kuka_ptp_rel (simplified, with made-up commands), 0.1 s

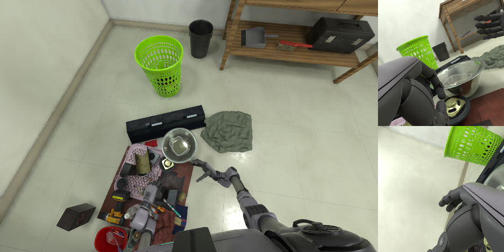R joints -9 5 50 127 -85 -41, 233 -51 279, -12 94 33, 99 14 -4, 94, tips 15 -8 124, 25 101 125, 5 101 125, -16 101 122, -39 99 105. L joints -36 3 66 -39 42 37, 191 183 173, 39 -38 -84, -84 22 -49, 0, tips 15 -35 108, 21 -51 110, 5 -44 74, -11 -40 66, -27 -37 60. Torso joints 17. Base. Head -9 69. Camera 215 -8 1104, 36 -5 -93, -15 -99 0

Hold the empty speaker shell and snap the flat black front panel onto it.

R: GRIP(94.3)
L: PTP_REL {A1 -0.12, A2 -0.21, A3 0.12, A4 0.32, A5 -0.85, A6 -0.52}
L: GRIP(5.3)
L: SET_thumb({thumb_x 0.7, thumb_y 3.7, thumb_z 0.0})
L: SET_index({index_x -0.1, index_y -2.7, index_z 0.0})
